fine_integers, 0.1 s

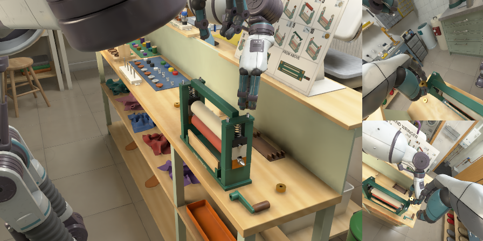R 460 -263 463, -7 0 -100, 100 1 -7, 34, tips 21 31 154, 33 85 155, 9 85 154. L 564 -248 259, -2 1 -100, 54 84 0, 16, tips 22 -41 152, 34 -77 154, 9 -76 153. Base. Camera 77 -1001 672, 32 82 -47, 92 -38 -4
46045,-26304,46304,-21727,-21921,785,3423,2101,3084,15357,3326,8544,15498,872,8549,15441,56374,-24793,25918,-8826,-29879,-118,1560,2202,-4055,15214,3372,-7713,15403,920,-7598,15319,0,0,0

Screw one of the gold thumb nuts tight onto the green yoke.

46010,-26127,46326,-21728,-21925,779,3420,2109,3087,15362,3323,8549,15496,870,8537,15438,56455,-25082,25086,-8823,-29961,-18,57,2469,-6844,14126,3140,-6233,14896,818,-6357,14788,0,-6,-1
